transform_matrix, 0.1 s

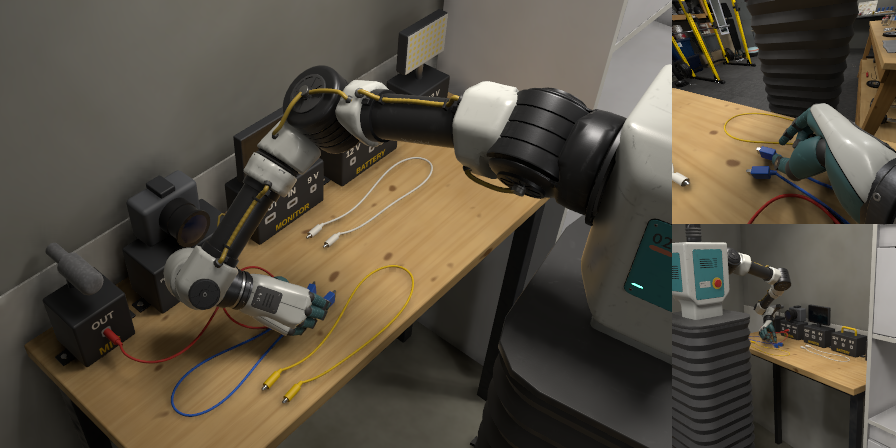R 28 -483 39, -69 9 -72, 0 99 12, 7, tips 15 31 124, 15 63 125, 7 44 74, -10 40 66, -21 39 59. Base. Camera 710 9 1018, -60 -40 -69, -56 83 1
matrix: -0.721 0.002 -0.693 0.028 -0.084 0.992 0.090 -0.483 0.688 0.123 -0.715 0.039; gripper: 0.007; thumb: 0.015 0.031 0.124; index: 0.015 0.063 0.125; middle: 0.007 0.044 0.074; ring: -0.010 0.040 0.066; little: -0.021 0.039 0.059
base: 0.000 0.000 0.000

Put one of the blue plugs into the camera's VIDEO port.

matrix: -0.732 -0.127 -0.669 0.029 -0.176 0.984 0.006 -0.495 0.658 0.122 -0.743 0.039; gripper: 0.001; thumb: 0.016 0.034 0.124; index: 0.016 0.060 0.125
